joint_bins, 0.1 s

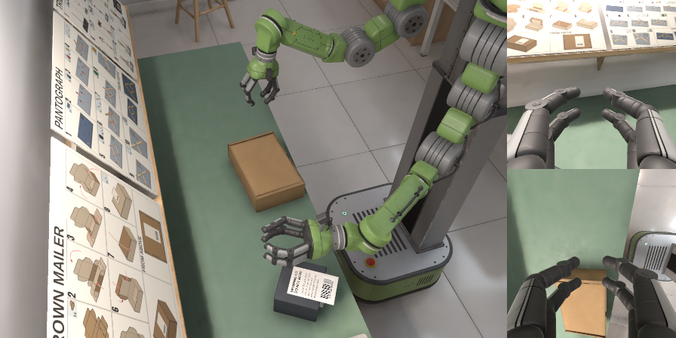R joints 0 -13 63 71 122 145 -62, 517 -196 955, 17 1 -99, -98 -7 -17, 33, tips 18 -24 146, 18 24 146, -18 24 147, -18 -24 147. L joints 30 -9 32 65 108 -48 1, 655 337 976, 98 -19 4, -19 -98 -10, 32, tips 18 24 147, 18 -24 146, -18 -25 146, -18 25 146. Torso joints 733. Base. Camera 845 887 1919, -18 -63 -76, -96 29 -1

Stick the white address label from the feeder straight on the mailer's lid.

128 128 128 128 128 128 128 67 128 128 128 128 128 128 128 128 128 128 128 128 137 133 129 118 132 109 157 66 128 128 128 128 128 128 128 128 128 128 128 128 128 128 128 128
